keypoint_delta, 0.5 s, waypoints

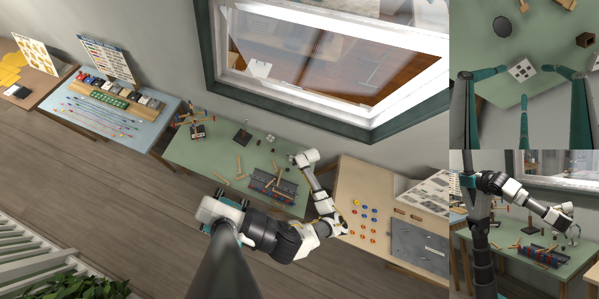R 551 1125 392, 13 95 29, -13 -27 95, 88, tips 0 -50 200, 44 25 200, -43 25 199. Base. Camera 1179, -1 92 38, 100 1 0

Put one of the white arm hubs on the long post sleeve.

R506503510557485508422524456t500499500i500500500m499501500
